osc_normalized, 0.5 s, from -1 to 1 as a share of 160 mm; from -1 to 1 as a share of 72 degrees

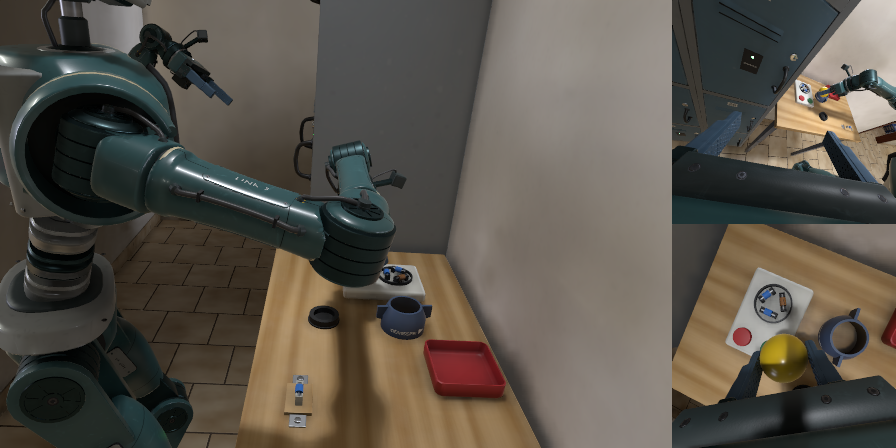R 499 -115 968, 34 8 -94, 24 -97 0, 56. L 308 366 1190, 60 -58 -55, -51 -81 29, 110. Base. Camera 67 -835 1386, 40 83 -40, 91 -41 7

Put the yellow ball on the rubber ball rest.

[-0.636, -0.225, -0.130, -0.011, 0.022, -0.015, 0.17, 0.000, 0.000, 0.000, 0.000, 0.000, 0.000, -1.00, 0.000, 0.000, 0.000]
